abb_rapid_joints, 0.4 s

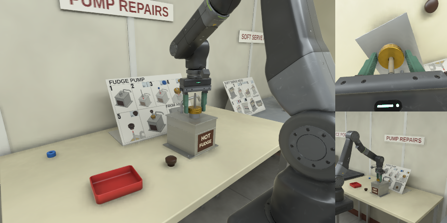R joints 3 30 91 0 59 12, 512 -88 163, 0 0 -100, 26 97 0, 63. Torso joints 501. Base. Camera -54 421 373, 80 -54 -28, -56 -83 -1
MoveAbsJ [2.8,30.3,91.2,0.0,58.5,12.1], vmax, fine, tool0;
g_MoveTo 62.8;
Set_torso [500.8];
Set_base [0.0,0.0,0.0];

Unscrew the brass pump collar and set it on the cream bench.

MoveAbsJ [2.8,30.4,91.0,0.0,58.7,33.0], vmax, fine, tool0;
Set_base [0.1,0.0,0.0];
